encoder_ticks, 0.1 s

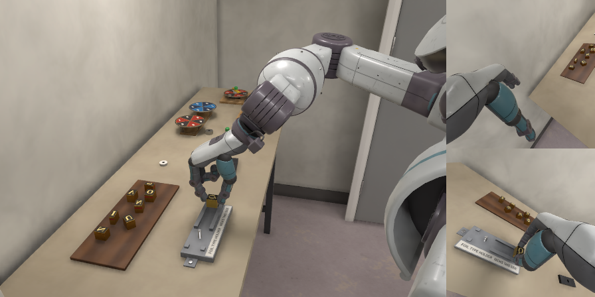R joints 133 21 -92 124 59 -82 85, 586 154 57, 0 0 -100, 93 38 0, 9, tips 21 35 153, 24 75 155, 9 55 79. L joints 40 77 43 105 82 -102 6, 542 649 265, 0 0 -100, -100 0 0, 119, tips 21 14 152, 30 -130 154, 6 -130 154. Torso joints 284. Camera 152 637 519, 56 -68 -46, -77 -63 -1
3565,2285,1005,3464,2724,1116,3014,9,21,35,153,24,75,155,9,55,79,2503,2921,2538,3247,2978,889,2121,119,21,14,152,30,-130,154,6,-130,154,284

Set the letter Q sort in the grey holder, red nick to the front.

3564,2285,1002,3470,2709,1114,3024,0,23,52,149,27,59,149,9,55,79,2503,2921,2538,3247,2978,890,2121,119,21,14,152,30,-130,154,6,-130,154,284
